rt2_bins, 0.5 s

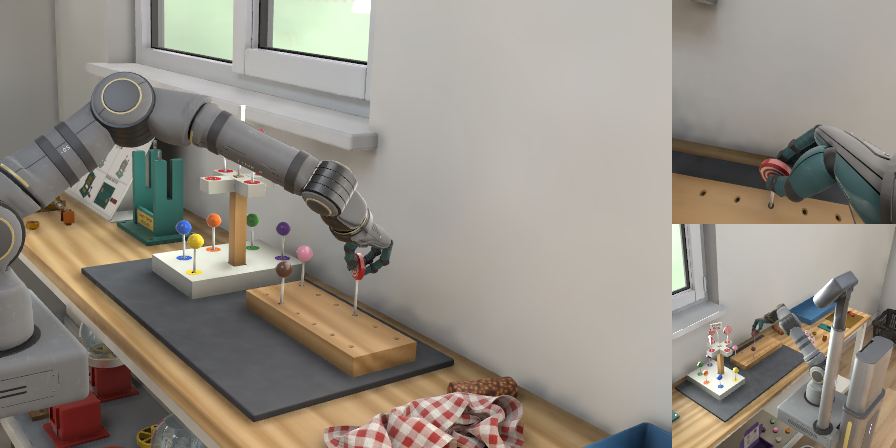R 606 -146 131, 11 54 -84, 96 -28 -5, 9, tips 13 26 104, 18 47 105, 3 48 105. Base. Camera -175 -1154 546, 56 78 -26, 82 -57 5

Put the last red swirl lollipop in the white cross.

0 100 180 192 129 126 112 255 128 128 128 128 128 128 128 128 128 128 128 128
